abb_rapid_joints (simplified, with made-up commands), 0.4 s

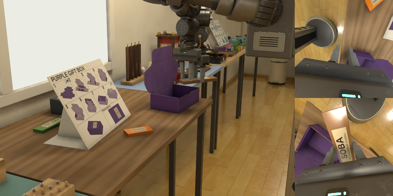R joints 99 -4 -112 109 -65 1 146, 396 5 157, 0 0 -100, -82 57 0, 52. L joints 105 32 -112 140 -71 -2 105, 365 215 211, 0 0 -100, 100 -1 0, 25. Torso joints 769. Base. Camera -257 1598 546, 49 -83 -27, -86 -51 0
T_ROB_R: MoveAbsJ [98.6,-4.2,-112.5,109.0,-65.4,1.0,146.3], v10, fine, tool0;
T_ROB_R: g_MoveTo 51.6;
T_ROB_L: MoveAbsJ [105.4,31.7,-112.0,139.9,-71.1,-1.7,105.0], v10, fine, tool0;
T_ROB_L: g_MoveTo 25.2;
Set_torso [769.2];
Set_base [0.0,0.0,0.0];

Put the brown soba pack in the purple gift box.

T_ROB_R: MoveAbsJ [98.4,-3.7,-113.4,107.0,-64.6,1.4,140.4], v20, fine, tool0;
T_ROB_R: g_MoveTo 45.6;
T_ROB_L: MoveAbsJ [105.5,31.6,-112.0,139.8,-71.1,-1.7,105.1], v10, fine, tool0;
Set_base [0.0,0.0,-0.1];
